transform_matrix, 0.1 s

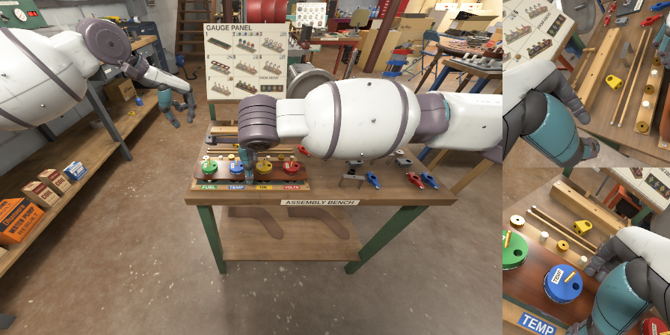R 689 5 49, 0 0 -100, 100 -1 0, 78, tips 22 8 154, 29 106 155, 6 107 155. L 804 223 154, 0 1 -100, -71 70 0, 12, tips 21 -35 153, 23 -80 155, 8 -54 93. Base. Head 0 43. Camera 262 0 448, 73 0 -68, 0 -100 0
right matrix: 0.009 1.000 0.000 0.689 1.000 -0.009 -0.004 0.005 -0.004 0.000 -1.000 0.049; gripper: 0.078; thumb: 0.022 0.008 0.154; index: 0.029 0.106 0.155; middle: 0.006 0.107 0.155
left matrix: -0.704 -0.710 0.005 0.804 -0.710 0.704 0.012 0.223 -0.012 0.005 -1.000 0.154; gripper: 0.012; thumb: 0.021 -0.035 0.153; index: 0.023 -0.080 0.155; middle: 0.008 -0.054 0.093
base: 0.000 0.000 0.000
head: 0.001 0.750

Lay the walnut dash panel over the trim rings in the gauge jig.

right matrix: 0.010 1.000 0.000 0.689 1.000 -0.010 -0.005 0.005 -0.005 0.000 -1.000 0.044; gripper: 0.064; thumb: 0.023 0.031 0.152; index: 0.030 0.092 0.155; middle: 0.006 0.099 0.154
left gripper: 0.011; index: 0.023 -0.081 0.154
